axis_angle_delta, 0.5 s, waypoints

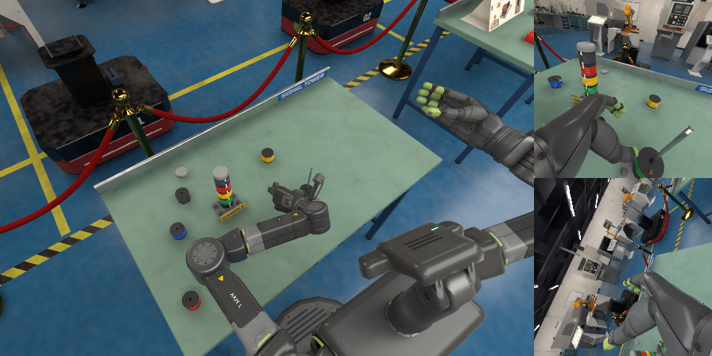R 291 -267 563, 80 59 7, 59 -76 -26, 96, tips 15 -12 123, 21 106 124, 4 106 125, -13 107 122, -28 104 102. L 476 -83 121, 44 -53 -73, -76 -65 0, 64, tips 15 -7 125, 24 -86 125, 6 -86 125, -10 -40 64, -22 -39 59. Base. Camera 78 272 970, 47 -31 -83, -54 -84 1

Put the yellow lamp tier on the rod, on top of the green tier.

right position: 0.2 -0.1 -0.1
left position: 16.6 -1.8 -1.8; rotation: -0.74 -0.67 -0.04 12.4; gripper: 6.5; thumb: 0.0 0.0 0.0; index: 0.0 0.1 0.0; middle: 0.0 0.1 0.0; ring: 0.0 0.0 0.1; little: 0.0 0.0 0.0
base: 0.0 0.0 0.0
